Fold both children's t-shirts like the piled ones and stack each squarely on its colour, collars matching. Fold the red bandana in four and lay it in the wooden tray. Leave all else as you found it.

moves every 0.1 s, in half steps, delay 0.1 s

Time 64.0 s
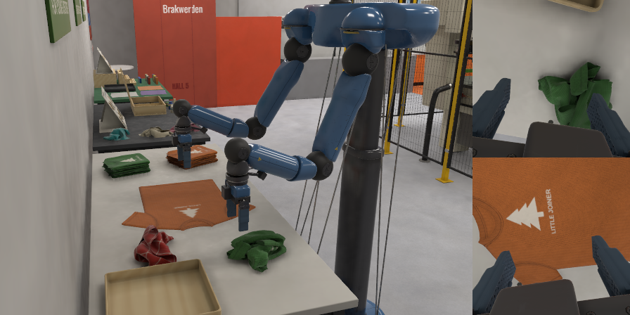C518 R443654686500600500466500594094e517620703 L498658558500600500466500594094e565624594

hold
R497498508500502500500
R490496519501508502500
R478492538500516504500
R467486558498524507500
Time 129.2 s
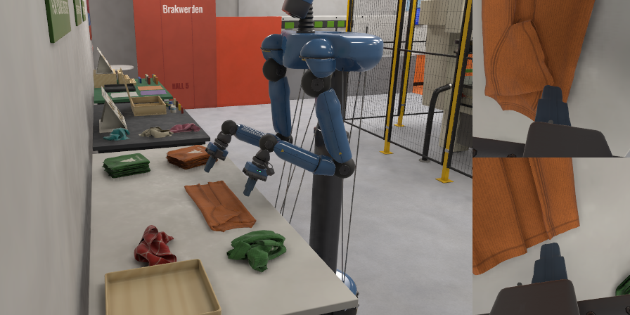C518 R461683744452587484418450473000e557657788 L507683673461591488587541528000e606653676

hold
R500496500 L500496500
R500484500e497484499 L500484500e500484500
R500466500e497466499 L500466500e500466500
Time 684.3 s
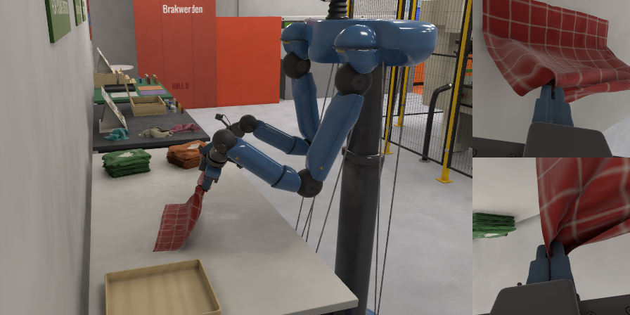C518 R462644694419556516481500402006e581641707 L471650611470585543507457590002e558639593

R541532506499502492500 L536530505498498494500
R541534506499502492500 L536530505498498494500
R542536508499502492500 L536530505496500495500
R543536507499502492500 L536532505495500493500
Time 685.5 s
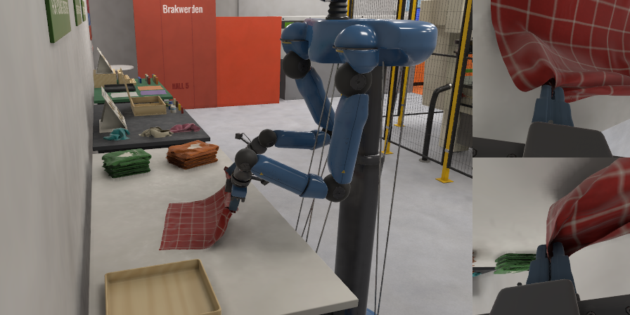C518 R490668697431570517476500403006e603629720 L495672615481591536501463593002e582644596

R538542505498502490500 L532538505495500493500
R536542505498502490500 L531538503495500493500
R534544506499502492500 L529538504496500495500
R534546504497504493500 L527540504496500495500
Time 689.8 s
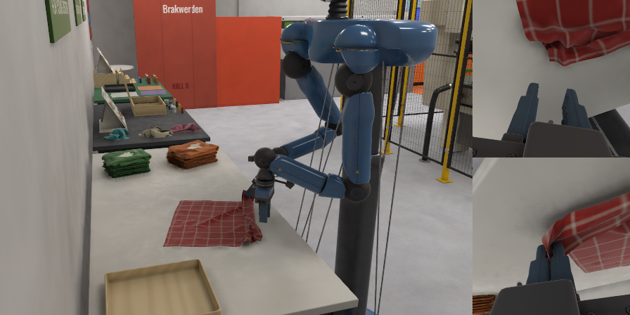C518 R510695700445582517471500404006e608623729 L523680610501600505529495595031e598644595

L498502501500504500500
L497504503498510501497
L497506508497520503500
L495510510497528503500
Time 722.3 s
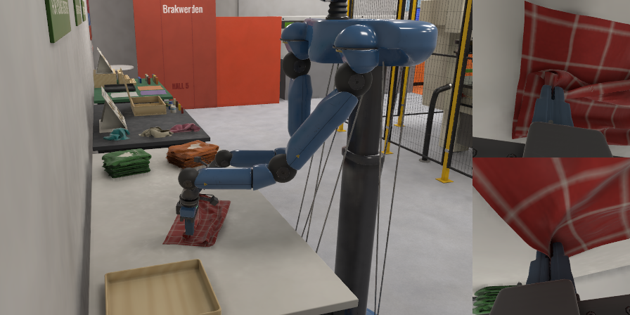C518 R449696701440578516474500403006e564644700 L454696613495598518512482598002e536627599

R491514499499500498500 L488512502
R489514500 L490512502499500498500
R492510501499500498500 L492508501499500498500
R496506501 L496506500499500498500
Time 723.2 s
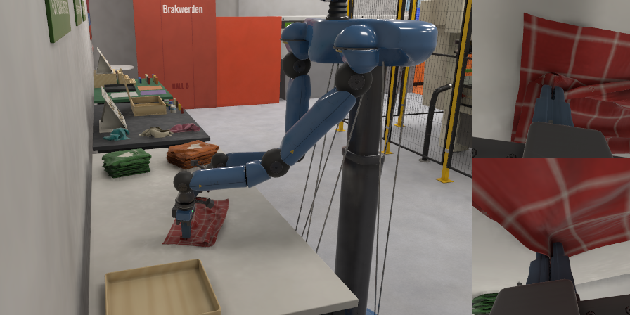C518 R446700701442580516474500403006e559644700 L451699614498598517511483598002e530623599

L500498500500500500518
L498496501
L496494500500500500520
L494492500
L494490500
L493484503499500503500
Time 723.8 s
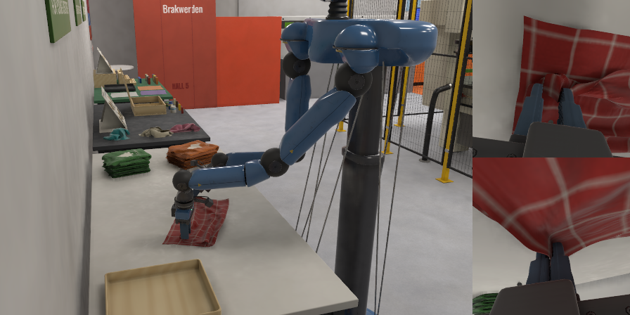C518 R446700701442580516474500403006e559644700 L450698614498598517511483598022e530622599

L492480501496500506500
L494472500495500508500
L496466500492498512500
L501462497490498513500
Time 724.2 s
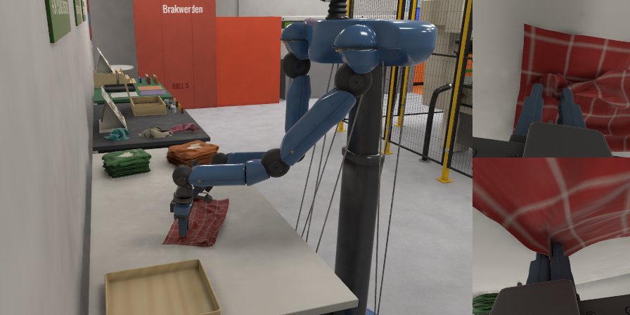C518 R446700701442580516474500403006e559644700 L449693614494599515512486598022e531624600

L509464495492500512500
L512470493493500509500
L513480495494498507500
L507490497
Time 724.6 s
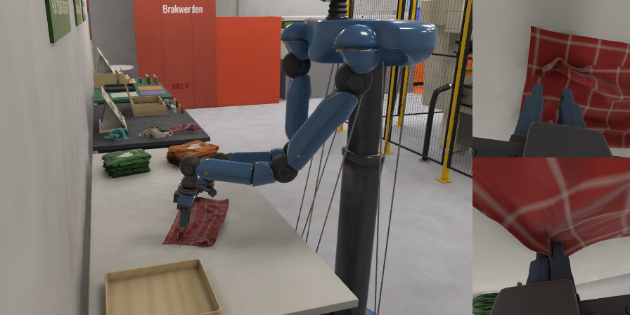C518 R446700701442580516474500403006e559644700 L450686613485599508512493599022e538629601

hold
hold
hold
hold
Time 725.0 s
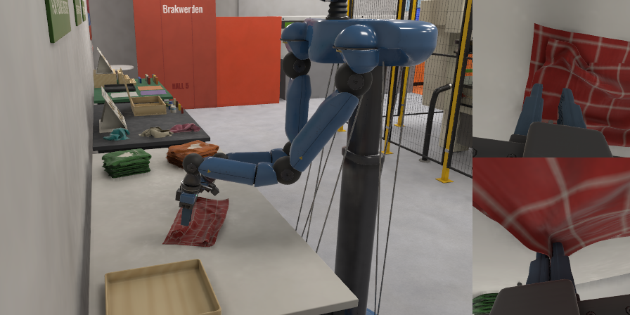C518 R446700701442580516474500403006e559644700 L451684612484598507511495599022e540630601

hold
L506504500499500503505
L515510501499500503518
L524520501498500505500
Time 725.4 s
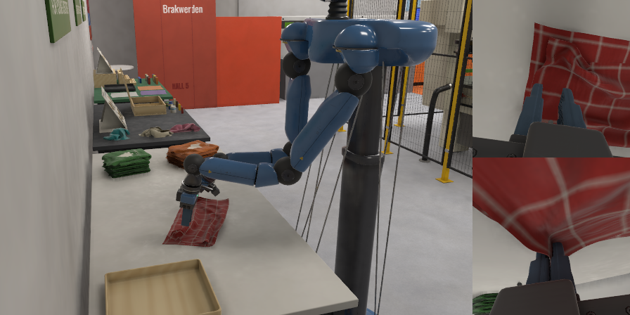C518 R446700701442580516474500403006e559644700 L452685612483598507511495599022e541630601

L530530501497500508531
L531536503495500508500
L529536502497500508510
L525540499498500505500
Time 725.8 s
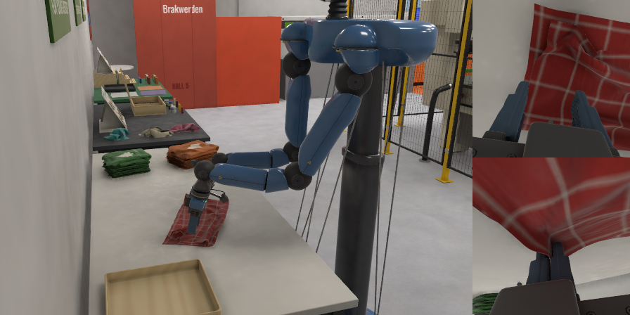C518 R446700701442580516474500403006e559644700 L458692613478597504511499599056e549635601

L521540498
L515532499
L510522498
L510512498
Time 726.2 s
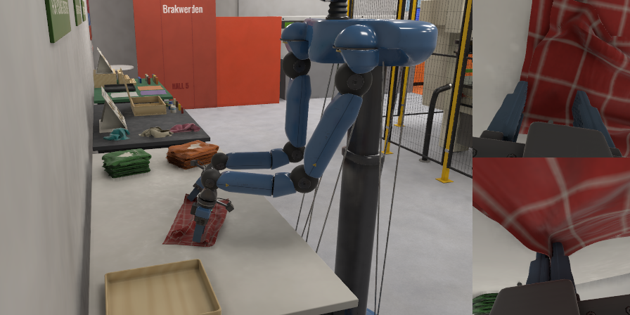C518 R446700701442580516474500403006e559644700 L462699613476597503511500599056e555638601

L512504498
L518498497
L526500496
L531500497
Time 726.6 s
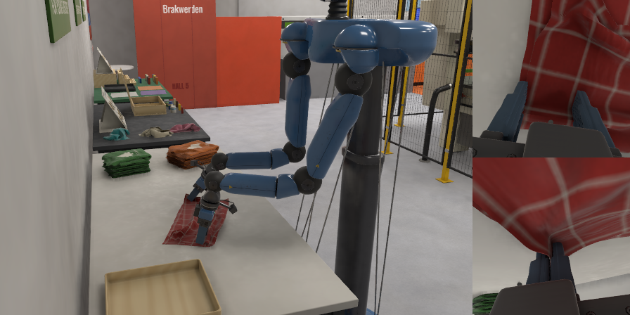C518 R446700701442580516474500403006e559644700 L465700612476597503511500599056e558639600

L531500497
L533500498
L535500497
L533500496
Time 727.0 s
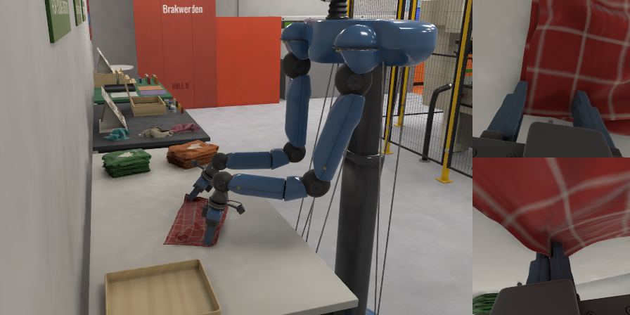C518 R446700701442580516474500403006e559644700 L473701611476597503511499599056e565641599

L533502496
L533502496
L529500497
L523500498
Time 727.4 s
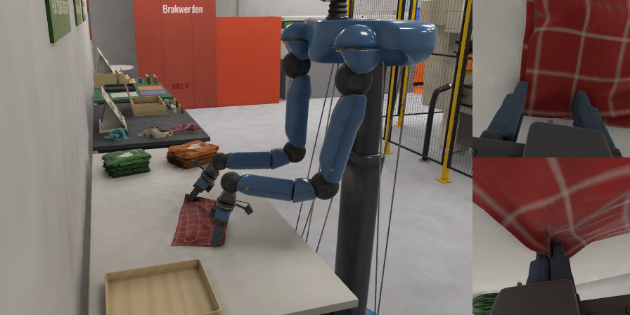C518 R446700701442580516474500403006e559644700 L480701611476597503511499599056e572643598

L515500499498500501500
L511492500
L508482505
L507472512
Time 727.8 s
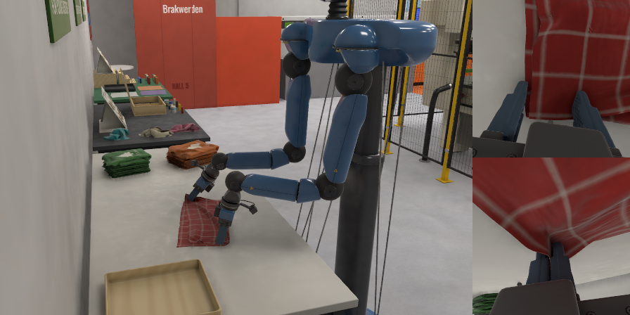C518 R446700701442580516474500403006e559644700 L483699611476597503511500599056e576643598

L503468520
L490470530501500502500
L477474539
L467482547501500504500
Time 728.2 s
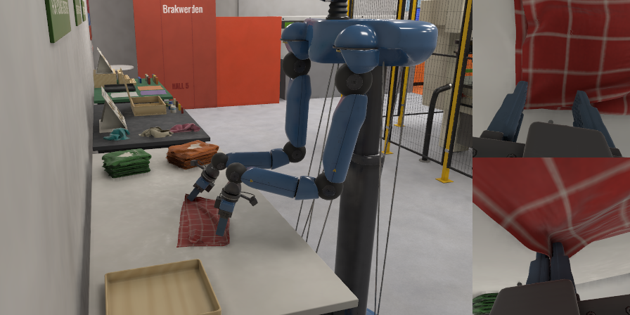C518 R446700701442580516474500403006e559644700 L482693616475597503511500599056e576643599

L463486553
L463492553501500504500
L466500550500500504500
L467512547500500504500
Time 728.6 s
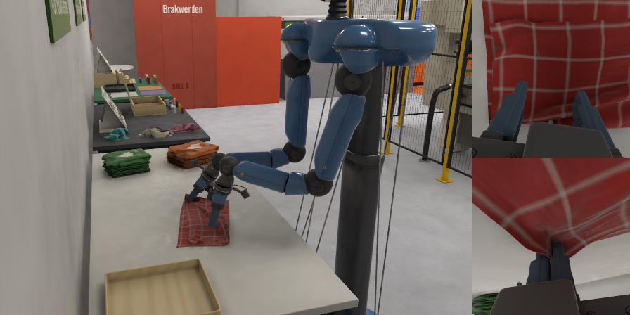C518 R446700701442580516474500403006e559644700 L474691627472596503511500599056e568641602

L467520543502500506500
L474528533
L482534524
L490530513
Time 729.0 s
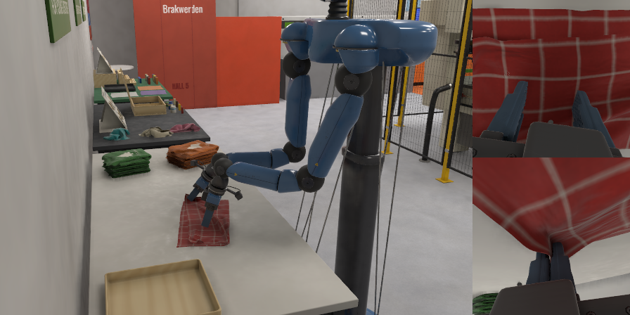C518 R446700701442580516474500403006e559644700 L468696636470595503511500599056e561639606

L494520507501500502500
L494510502
L492504501
L484500502499500503500
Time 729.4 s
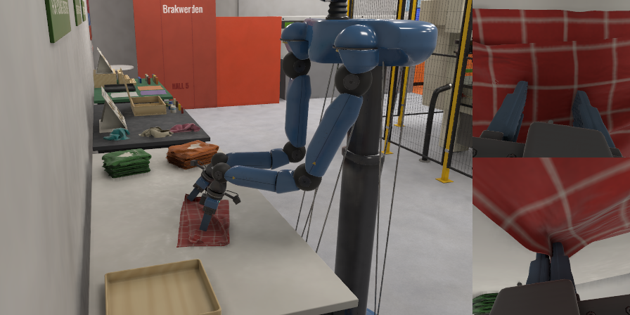C518 R446700701442580516474500403006e559644700 L466700637469595504511500599056e559638607

L475500503
L471500503501500502500
L471500503501500502500
L469498503501500504500
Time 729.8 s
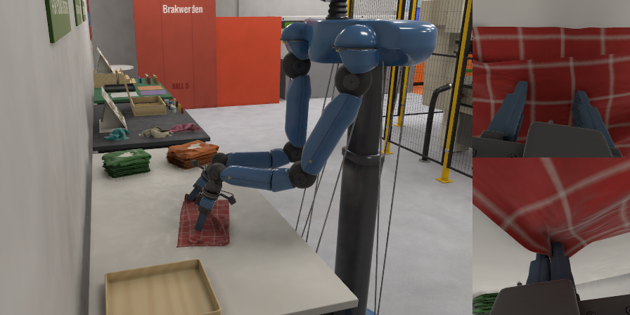C518 R446700701442580516474500403006e559644700 L460701637468595503511500599056e555637608

L469498503
L471498503501500502500
L471500503499500503500
L470500505499500503500
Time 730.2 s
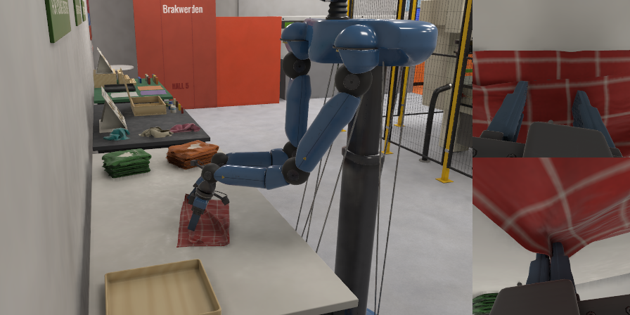C518 R446700701442580516474500403006e559644700 L454700638466594504511500599056e549634610

L470498505501500502500
L471498503501500502500
L471498503
L471498503501500502500
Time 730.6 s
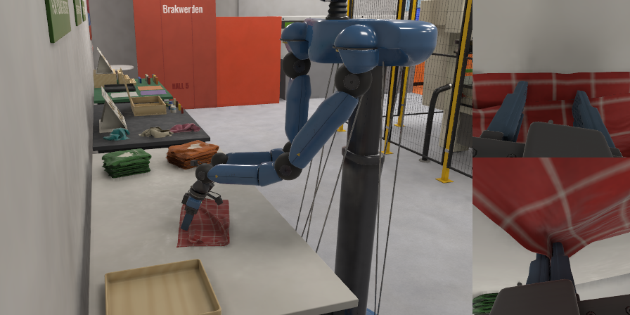C518 R446700701442580516474500403006e559644700 L447700639465594504511500599056e543630612

L472498504501500504500
L472498504
L473498502
L479498502
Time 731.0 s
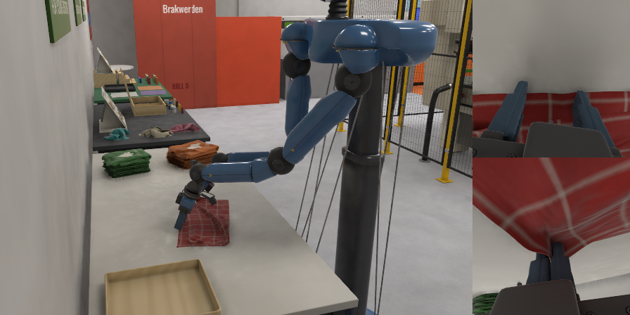C518 R446700701442580516474500403006e559644700 L440700640463593504511500599056e537626613

L487498501
L484484498501500502500
L483470494
L490464491499500498500
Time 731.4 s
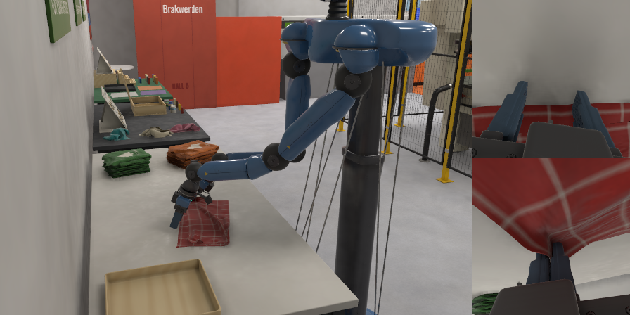C518 R446700701442580516474500403006e559644700 L437698639463593505511499599056e532622614

L501466487499500496500
L508468477499500496500
L513472472499500496500
L510482481
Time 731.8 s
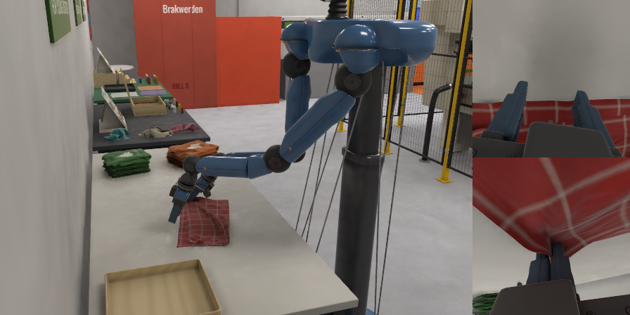C518 R446700701442580516474500403006e559644700 L437691636465594504511500599056e533624612

hold
L500500500
hold
hold
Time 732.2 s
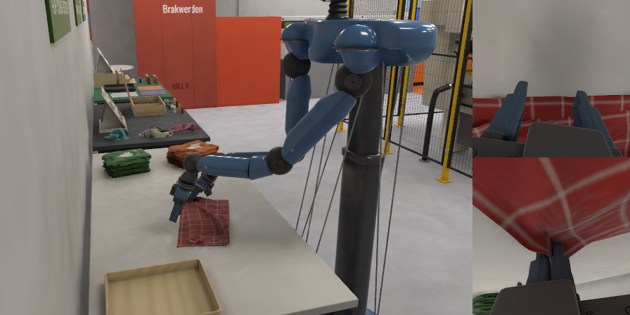C518 R446700701442580516474500403006e559644700 L438689634465594504511500599056e535625611

hold
hold
hold
hold
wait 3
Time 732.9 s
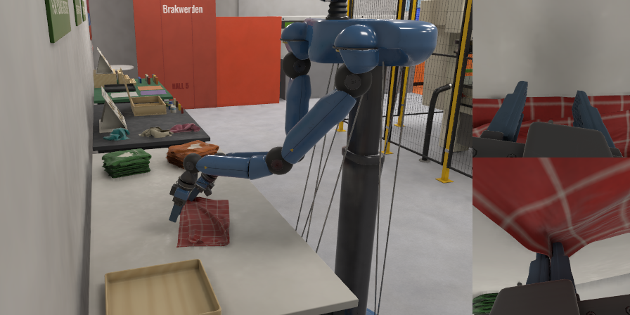C518 R446700701442580516474500403006e559644700 L438689634465594504511500599056e535625611

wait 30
R501498497500498500500 L505498490501502497497
R500496494 L510496477
R499496492500496500500 L516494457503504497500
R498496490500494500500 L522494440504506494490
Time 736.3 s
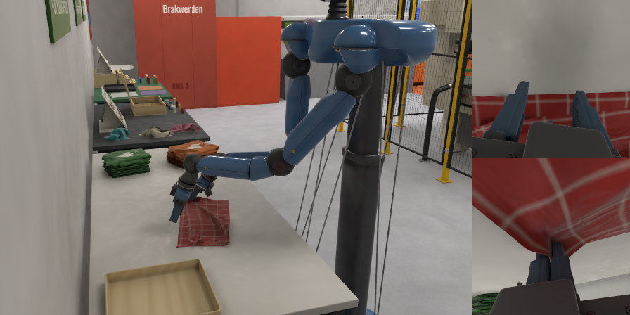C518 R446699700442580515475500403006e559644700 L439689631467594505512499599053e536626610

R498496488500492500500 L527492432505508492500
R496496489500492500500 L528492429505508492494
R495498493498494501500 L528492427505506492500
R496500495498494501500 L528492429503506492495
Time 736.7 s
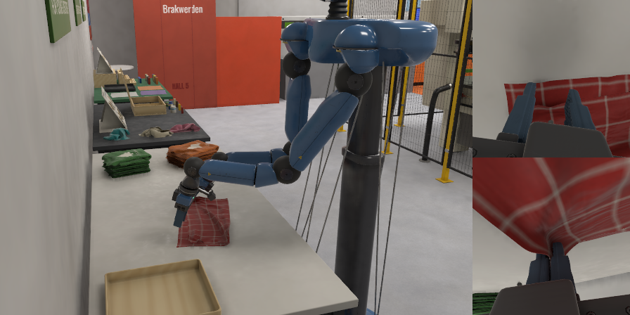C518 R445699698441580512481500402006e559644700 L445687615473596510518494598037e540630602

R496502495500492500500 L527492432504508494500
R497502497500494500500 L525494437504506494500
R497502499500496500500 L518494452502504495500
R497502499500496500500 L512496470502504495500
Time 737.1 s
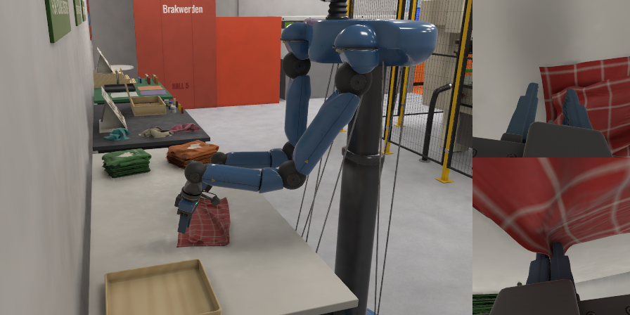C518 R444699697441580509485500401006e558644699 L451685601477596515522490597032e544632595

L507498484501502497500
L502498495500500500497
hold
hold
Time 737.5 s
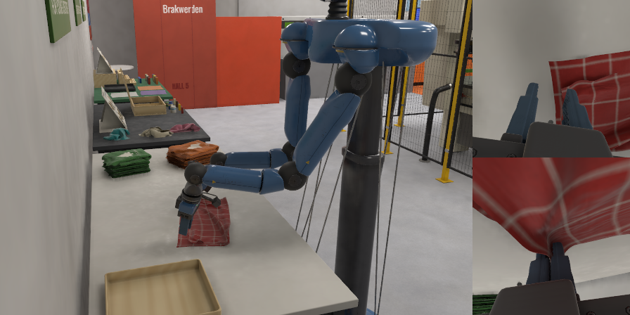C518 R444699697440580508487500401006e558644699 L452685598479596516523489597032e544632594

hold
hold
hold
hold
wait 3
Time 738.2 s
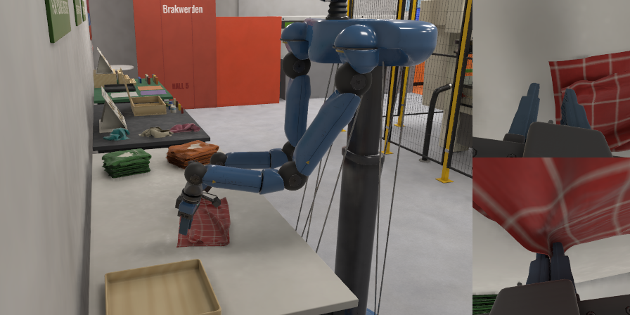C518 R444699697440580508486500401006e558644699 L452685598479596516523489597029e544632594

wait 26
L501500504497504499500
L503500507495510498500
L507500512491520499500
L508502516489528498500
L511504517486534497500
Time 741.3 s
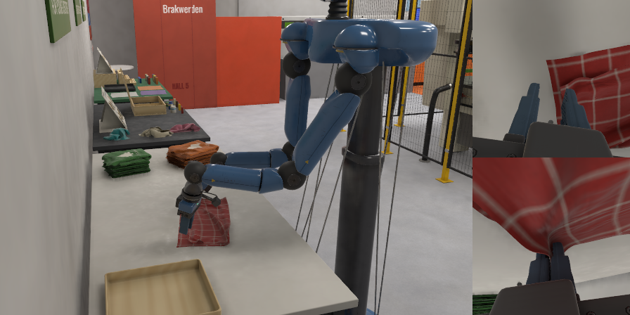C518 R444699697440580508486500401006e558644699 L452685600481597514531493595029e544632595

L511504517486536497500
L508504516487534499500
L506504515487534499503
L508506514486534497500
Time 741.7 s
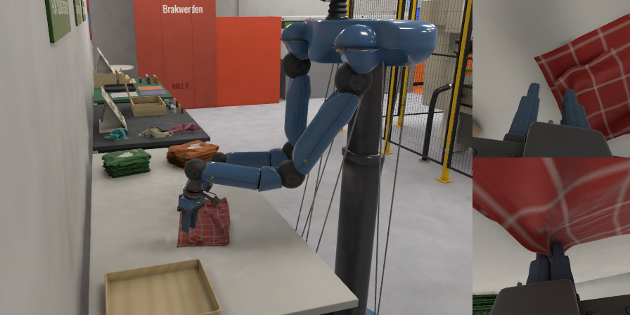C518 R444699697440580508486500401006e558644699 L455686603485599508554502584029e543632597

L505508513486534497500
L502508512486534497500
L503508507486534497500
L503510507486534497500
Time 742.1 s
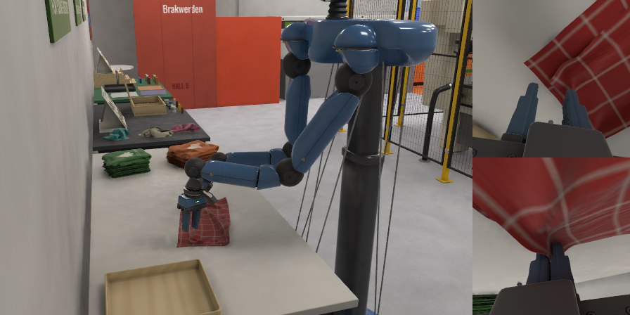C518 R444699697440580508486500401006e558644699 L456688606489599500574508567032e542631600

L500510506489536498500
L498512507493536498500
L497514510499536496500
L497518510502536495500
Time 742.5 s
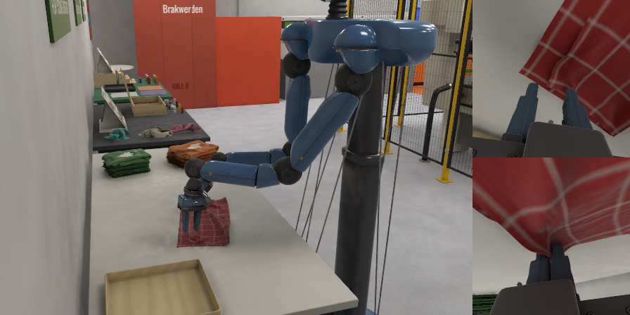C518 R444699697440580508486500401006e558644699 L456690608490599495589511543032e541630602

L496522506502536495500
L499532503500528496500
L501536502501520497500
L501530502
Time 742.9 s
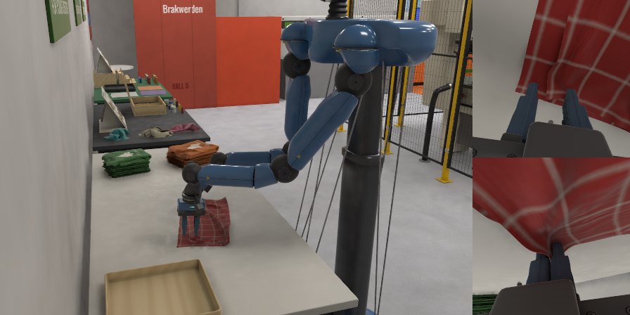C518 R444699697440580508486500401006e558644699 L455696609493600498598507519032e538629602

L500522500500502500500
hold
hold
L503500501
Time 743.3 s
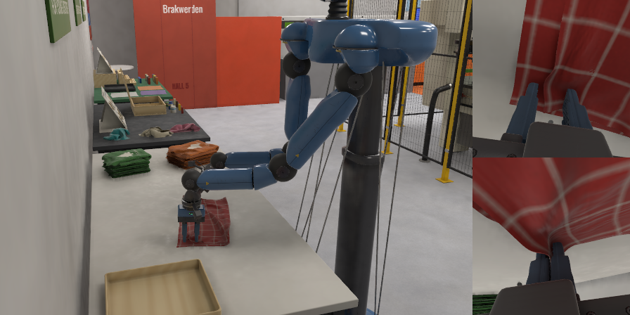C518 R444699697440580508486500401006e558644699 L455701609494600499599507515032e537628602

hold
L500500500
hold
hold
hold
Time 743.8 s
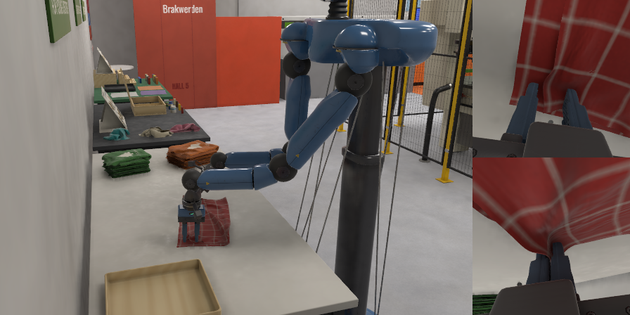C518 R444699697440580508486500401006e558644699 L455701609493600499599507515032e537628602

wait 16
L500502500
L500504500
L500504500
L500504500
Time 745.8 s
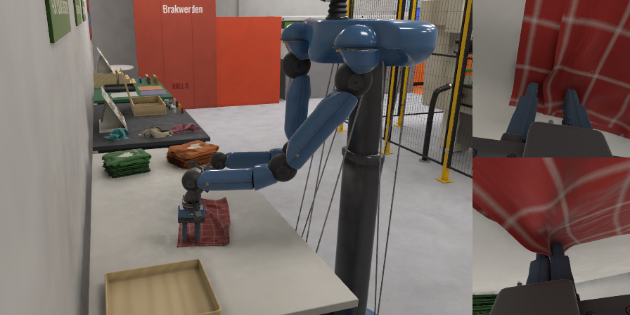C518 R444699697440580508486500401006e558644699 L455702609493600499599507515032e537628602

L500504500
L500504500
L500506500
L500504500500500500494
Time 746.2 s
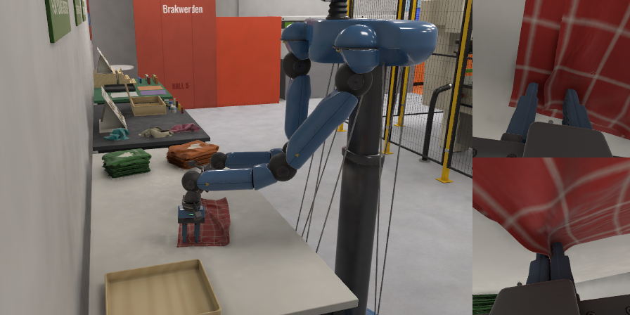C518 R444699697440580508487500401006e558644699 L455702609493600498599507515032e537627602

L504504500
R500500500 L504504500500500500489
L507504502
L507504502501500502493
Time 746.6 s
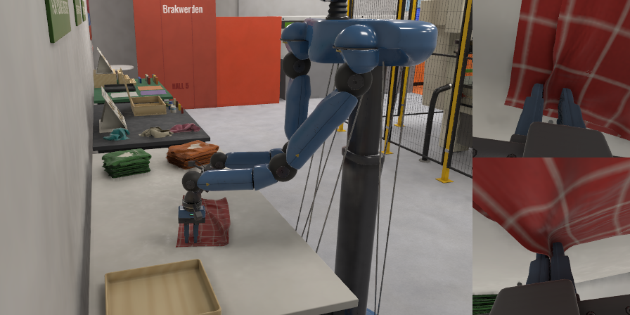C518 R444699697440580508486500401006e558644699 L455702610494600498599506515021e537628602

L509504501
L509504501500500500493
L513504501500500500493
L516504502500500500495
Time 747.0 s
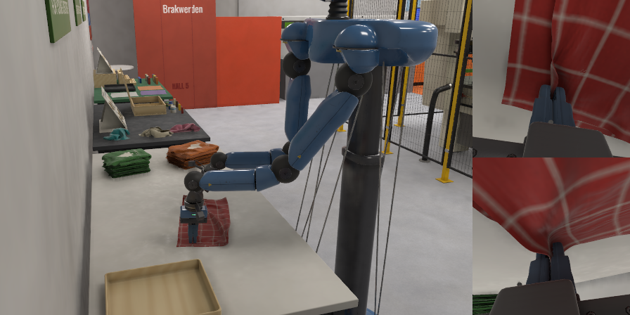C518 R444699697440580508486500401006e558644699 L457702610493600499599507515005e539629602

L511506502
L506506500
hold
hold
